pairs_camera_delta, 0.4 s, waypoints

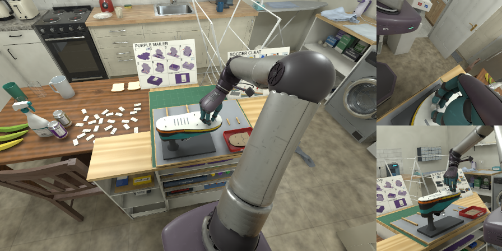R 95 -21 732, 0 65 76, -82 44 -37, 10, tips 13 34 125, 24 59 125, 6 58 125, -10 40 62, -21 39 56. Base. Camera 770, 0 -65 -76

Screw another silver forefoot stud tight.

position x=+0 y=+0 z=+0 rotation rx=+0.4 ry=+37.8 rz=+43.6 grip=-10 thumb thumb_x=+4 thumb_y=+13 thumb_z=-4 index index_x=-1 index_y=-5 index_z=-2 middle middle_x=+0 middle_y=-5 middle_z=-2 ring ring_x=+0 ring_y=+0 ring_z=-4 little little_x=+0 little_y=+1 little_z=-3 | base forward=+0 left=+0 turn_left=+0.0
